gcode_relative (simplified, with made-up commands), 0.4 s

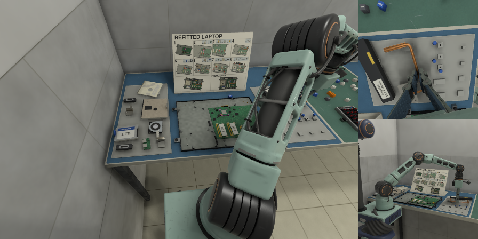R 426 -470 893, 0 0 -100, -98 -18 0, 7. Base. Head -6 52. Camera -5 127 1399, 61 -6 -79, -10 -99 0

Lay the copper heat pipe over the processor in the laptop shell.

G91 G1 X-11.5 Y71.1 Z12.1 A0.0 B0.0 C-3.1 S0.0
